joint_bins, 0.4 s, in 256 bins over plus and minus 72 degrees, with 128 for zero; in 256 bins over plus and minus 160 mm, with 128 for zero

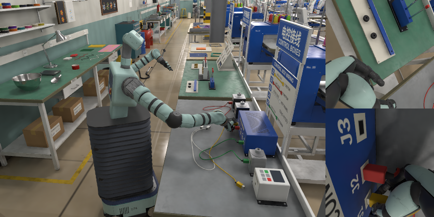R joints 44 62 -37 74 -105 37 -25, 679 -378 51, 93 37 -3, -4 2 -100, 1, tips 6 31 103, 13 52 105, 6 38 53. L joints 19 66 23 98 -114 100 -116, 496 400 226, 27 -93 -25, -51 -36 78, 16, tips 13 -19 104, 13 -60 105, 5 -37 62. Torso joints 198. Base. Camera -132 -1586 815, 24 87 -42, 96 -28 -3

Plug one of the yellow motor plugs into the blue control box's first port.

125 130 128 134 125 126 134 0 128 128 128 128 128 128 128 128 128 128 128 128 128 128 128 128 52 128 128 128 128 128 128 128 128 128 128 128 128 128
